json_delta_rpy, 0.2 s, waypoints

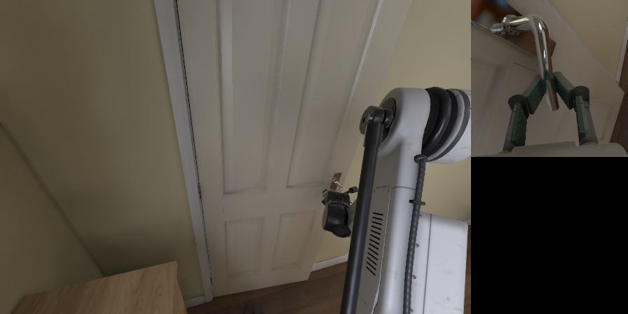R 614 -466 969, 63 -55 -55, -77 -38 -51, 10. Base. Head -14 28. Camera 68 179 1569, 86 -21 -47, -24 -97 0

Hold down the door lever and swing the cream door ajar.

{"arm": {"position": {"x": -61.6, "y": 13.2, "z": -4.0}, "rotation": {"roll": 0.6, "pitch": 0.4, "yaw": -5.5}, "grip": 0.00}}
